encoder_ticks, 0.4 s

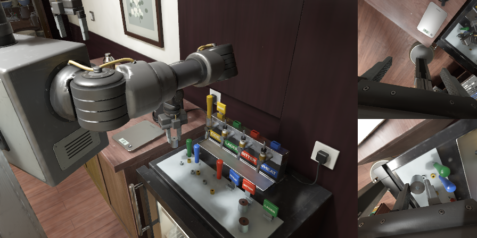R joints 86 18 -112 96 -67 -6 -65, 495 -140 134, 0 0 -100, 80 -61 0, 32. L joints 169 15 -144 122 -32 54 -172, 384 187 560, 0 0 -100, 0 -100 0, 110. Torso joints 941. Base. Camera -229 -616 766, 72 45 -53, 50 -86 -4
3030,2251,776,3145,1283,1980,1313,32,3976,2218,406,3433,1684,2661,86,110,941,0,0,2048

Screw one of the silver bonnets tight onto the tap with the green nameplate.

3175,2320,755,3144,1259,2119,1228,27,3978,2219,405,3433,1684,2662,85,110,940,0,0,2048
